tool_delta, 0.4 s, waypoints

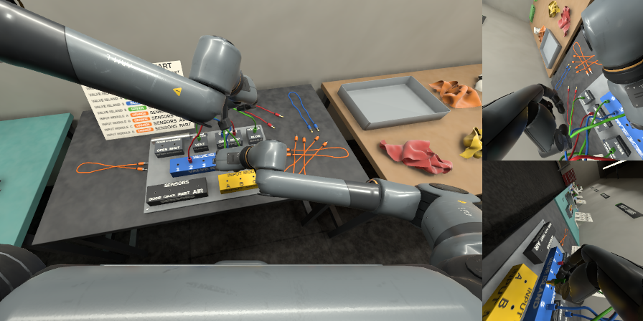R -47 555 336, -8 88 47, -100 -9 -1, 6, tips 17 37 123, 25 58 125, 6 59 125, -13 53 121. L -26 364 410, -42 81 41, -86 -21 -46, 10, tips 18 -28 108, 26 -65 109, 6 -44 75, -13 -40 67. Base. Head 0 57. Camera 714, 0 84 54, 100 0 0

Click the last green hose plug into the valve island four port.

R498504505499497501494t506531485i498479490m500486493r500501500 L466511501499506496501t500500500i500500500m500500500r500501500 B500500500
